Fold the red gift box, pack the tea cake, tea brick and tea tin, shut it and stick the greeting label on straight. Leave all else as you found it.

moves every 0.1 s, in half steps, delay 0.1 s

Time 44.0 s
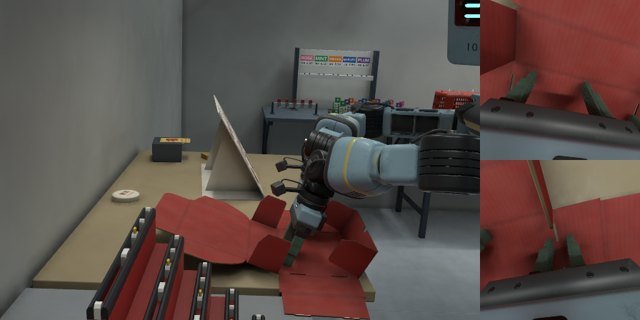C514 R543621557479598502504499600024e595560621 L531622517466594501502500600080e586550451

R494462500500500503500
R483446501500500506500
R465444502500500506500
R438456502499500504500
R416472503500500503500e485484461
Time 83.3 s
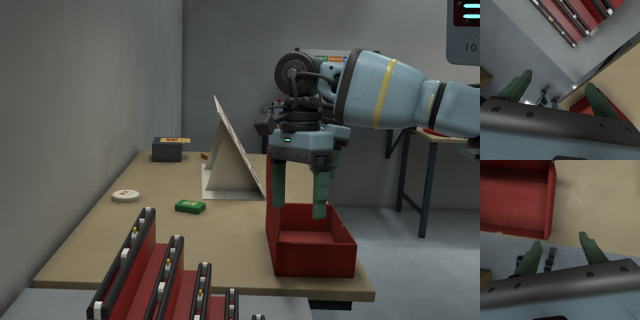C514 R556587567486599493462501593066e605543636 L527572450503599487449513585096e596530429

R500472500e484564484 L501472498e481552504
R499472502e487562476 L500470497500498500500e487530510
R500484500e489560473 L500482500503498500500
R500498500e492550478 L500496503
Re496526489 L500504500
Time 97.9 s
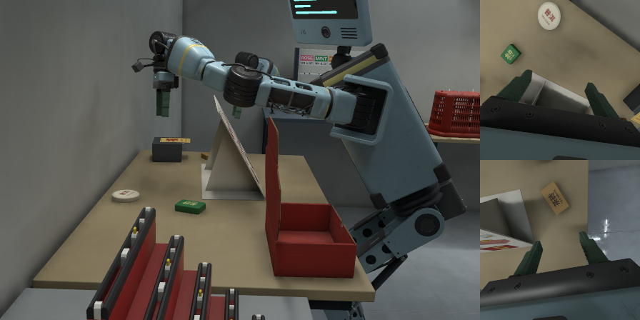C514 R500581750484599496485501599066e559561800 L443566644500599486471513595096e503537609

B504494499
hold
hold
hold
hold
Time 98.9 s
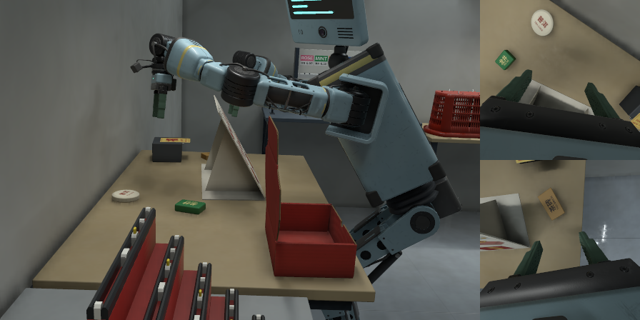C514 R495580753481598494476501597066e558557805 L439569644492598485472513595096e503537607

R458484478496460515500 L454558430499518526500
R469490481497470510500 L454568427503522521500
R482492490498484506500 L454572430507524516500
L459572434508522509500
R500500500 L464566441507518504500
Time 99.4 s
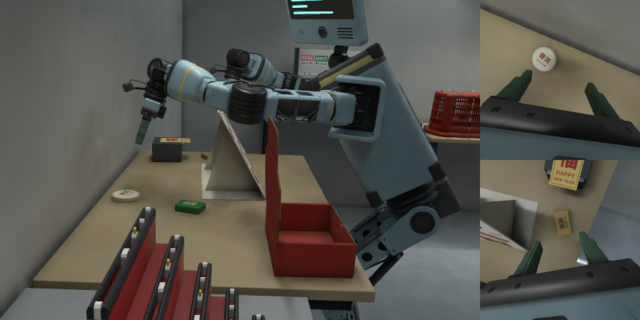C514 R486577748475595484446500584066e555555802 L427586626468594490487506599096e508548588

L470556449506512502500
L477544459504508501500
L483532470503504500500
L490518484501502498500
hold
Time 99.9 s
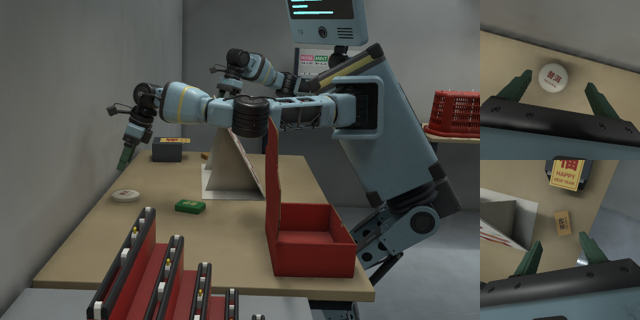C514 R486577747474595484447500585066e555555802 L419600613466594499497500600096e509555585

hold
hold
hold
L501500498
hold
hold
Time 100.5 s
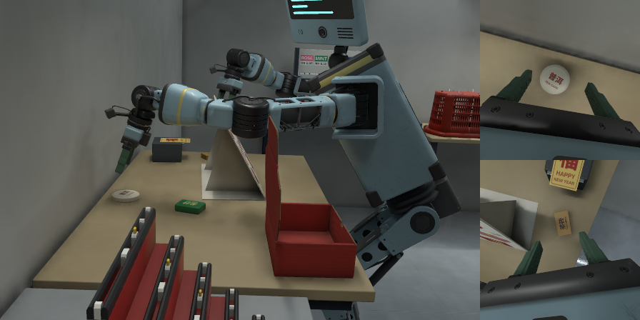C514 R486577748474595484447500585066e555555802 L419601612466594499498500600096e509555585

L500498500
hold
hold
hold
Le501492498
Le503484497
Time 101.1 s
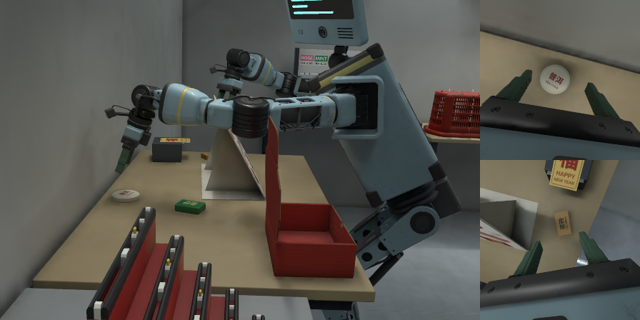C514 R486577748474595484447500585066e555555802 L419600612466594499498500600096e509555585

L500500500e504476495
Le503476497
Le500476500
Le503474500
hold
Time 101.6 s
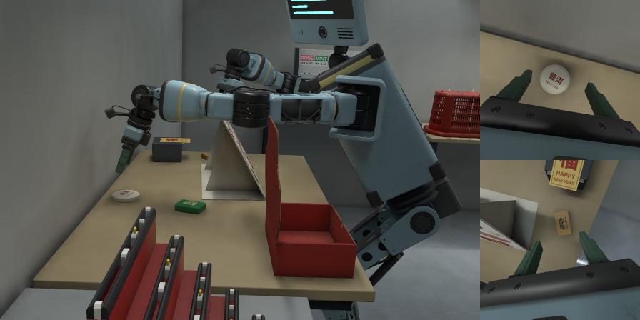C514 R486577748474595484447500585066e555555802 L419600612466594499498501600096e509549584

hold
hold
hold
R494524498505500494500 L504512498
R488550495509502486500 L511524496
R481572492511502481500 L510534495502500501500
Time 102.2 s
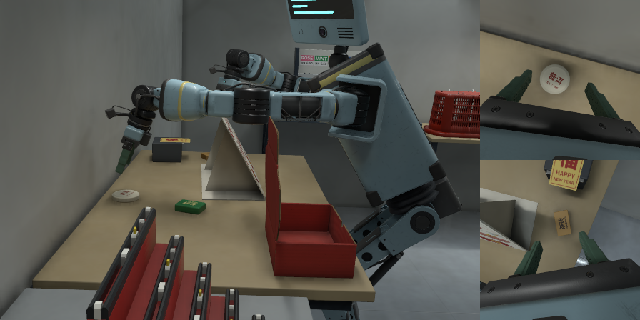C514 R485578748476596485447500585066e554555801 L419601612466594499498500600096e510548584

R478584492515502479500 L508540496
R477598491517502477500 L507546498501502498500
R478604492515504476500 L504548498
R485602493511502483500e480528459 L502546501500500500500
R493590496506502492500 L500540500
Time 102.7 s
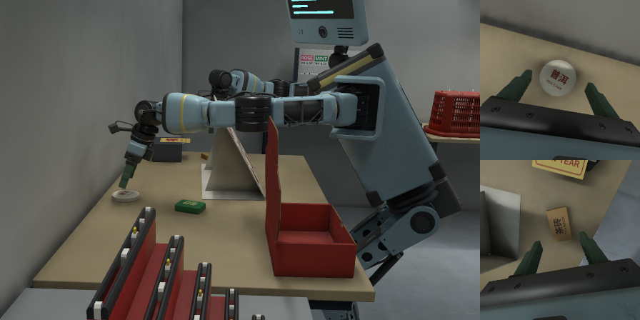C514 R480602745497600498449500586066e545562788 L422612611467594500498500600096e511553582

R497572500 L500532500e500506503
R500554500 L500526500
R500536500 L500520500
R500518500 L500516500
R500508500 L500508500
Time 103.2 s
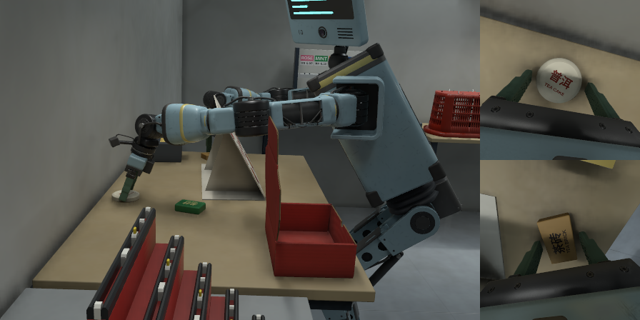C514 R479620745500600500450500586066e545569785 L421621611466594500498500600096e511555582

hold
hold
R500498500500500500497 L500500500500500500497
hold
R500500500500500500497 L500500500500500500497
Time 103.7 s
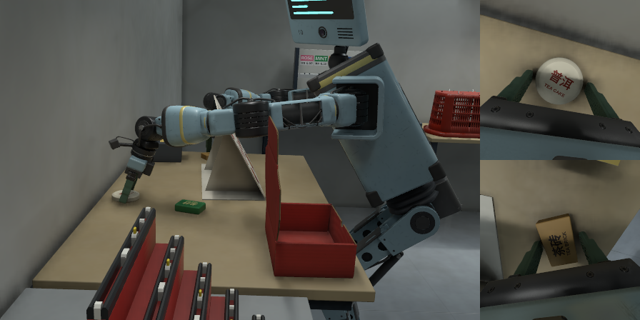C514 R479621745500600500450500586063e545570785 L421622611466594500498500600093e511556583

hold
R500500500500500500497 L500500500500500500497
hold
R500500500500500500497 L500500500500500500497
hold
